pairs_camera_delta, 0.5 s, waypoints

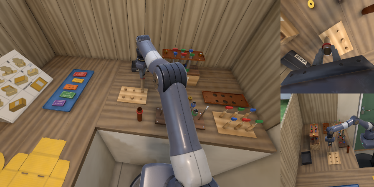R 16 -123 818, 0 67 74, -39 68 -62, 28. Base. Camera 702, 0 -67 -75

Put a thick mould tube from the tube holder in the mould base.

position x=+91 y=-1 z=-147 rotation rx=+0.1 ry=+0.0 rz=+0.0 grip=-8 | base forward=+0 left=+0 turn_left=+0.0
